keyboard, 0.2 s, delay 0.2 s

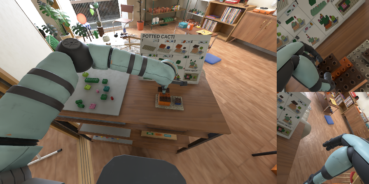R 410 123 253, -4 100 -7, 53 8 85, 81, tips 13 -10 103, 18 89 104, 3 90 105. L 133 413 347, 8 99 -13, -14 -12 -98, 16, tips 14 -19 91, 14 -58 91, 6 -37 53. Base. Head 7 43. Camera 500, -2 78 63, 100 2 0

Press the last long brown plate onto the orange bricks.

L> d2 f9 x15
